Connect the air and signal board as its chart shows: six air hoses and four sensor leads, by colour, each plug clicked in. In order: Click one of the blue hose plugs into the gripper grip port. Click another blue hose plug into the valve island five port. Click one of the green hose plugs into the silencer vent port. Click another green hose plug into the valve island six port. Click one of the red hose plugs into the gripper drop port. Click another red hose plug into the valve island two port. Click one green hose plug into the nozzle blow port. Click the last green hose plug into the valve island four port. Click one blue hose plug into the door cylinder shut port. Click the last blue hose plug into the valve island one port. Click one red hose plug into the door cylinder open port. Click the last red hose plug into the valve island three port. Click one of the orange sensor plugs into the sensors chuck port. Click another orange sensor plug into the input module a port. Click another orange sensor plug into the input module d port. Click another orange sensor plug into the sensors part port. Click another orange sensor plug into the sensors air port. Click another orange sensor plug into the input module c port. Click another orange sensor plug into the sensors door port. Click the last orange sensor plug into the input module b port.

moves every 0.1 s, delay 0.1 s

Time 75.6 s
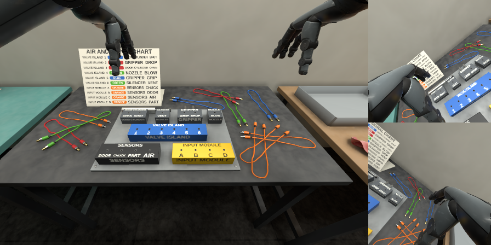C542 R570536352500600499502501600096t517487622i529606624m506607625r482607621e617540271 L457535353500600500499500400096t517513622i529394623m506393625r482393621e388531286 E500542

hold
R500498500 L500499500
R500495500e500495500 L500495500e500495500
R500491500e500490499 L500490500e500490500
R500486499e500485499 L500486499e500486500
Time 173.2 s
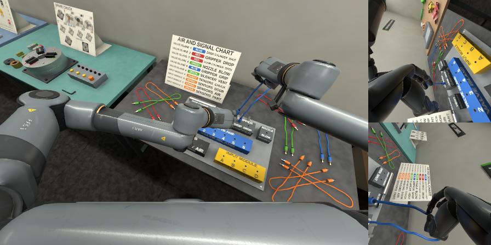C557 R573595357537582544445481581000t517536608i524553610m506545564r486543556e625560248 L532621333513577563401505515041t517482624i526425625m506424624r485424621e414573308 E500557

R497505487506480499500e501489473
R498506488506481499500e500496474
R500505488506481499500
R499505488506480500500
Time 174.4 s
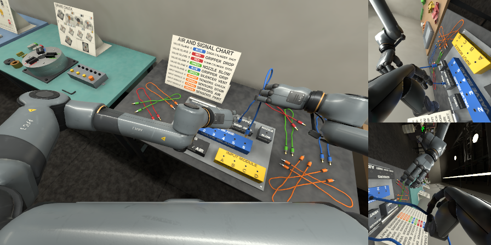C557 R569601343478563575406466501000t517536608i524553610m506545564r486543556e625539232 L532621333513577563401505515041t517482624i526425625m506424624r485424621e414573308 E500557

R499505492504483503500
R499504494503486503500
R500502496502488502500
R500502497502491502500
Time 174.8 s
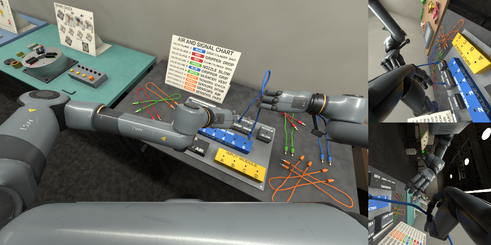C557 R568603340458557570410462476000t517536608i524553610m506545564r486543556e623531243 L532621333513577563401505515041t517482624i526425625m506424624r485424621e414573308 E500557

R499502497501493502500
R500501498501495501500
hold
R500500499
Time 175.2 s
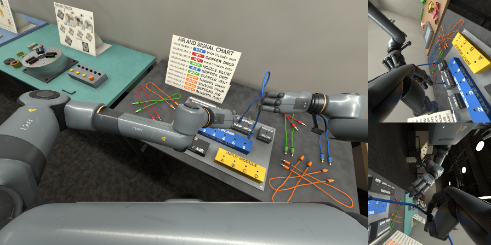C557 R568603338450554567414461467000t517536608i524553610m506545564r486543556e618523254 L532621333513577563401505515041t517482624i526425625m506424624r485424621e415573308 E500557

hold
hold
hold
R500500500
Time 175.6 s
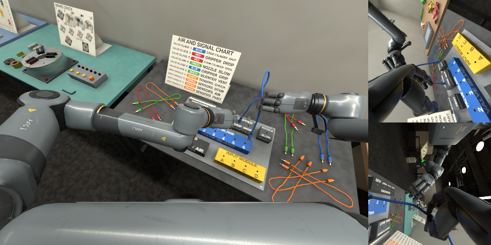C557 R568603338450554567414461467000t517536608i524553610m506545564r486543556e618523254 L532621333513577563401505515041t517482624i526425625m506424624r485424621e415573308 E500557

L509500495497500500500
L524499487493500501500
L534498481490500501500e535495514
L538498479489500501500
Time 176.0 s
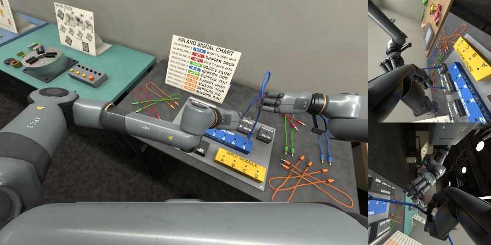C557 R568603338450555567414461467000t517536608i524553610m506545564r486543556e618523254 L539621329513581557401505514041t517482624i526425625m506424624r485424621e420573310 E500557

L537499479489500501500
L535500480489500501500
L532502484490500500500
L528507490493500500500
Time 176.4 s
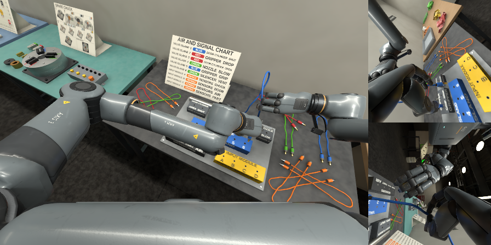C557 R568603338450555567414461467000t517536608i524553610m506545564r486543556e618523254 L555622320511590543401506513041t517482624i526425625m506424624r485424621e436572314 E500557

L523512497496500500500
L518518502
L513519505
L510516505
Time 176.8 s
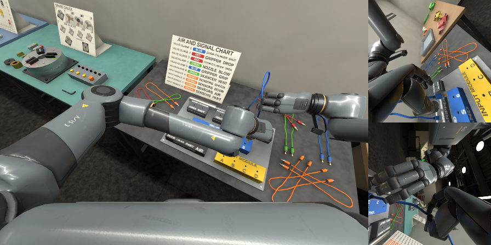C557 R568603338450555567414461467000t517536608i524553610m506545564r486543556e618523254 L564628319510592538401506512041t517482624i526425625m506424624r485424621e447575313 E500557

L506510504
hold
hold
hold
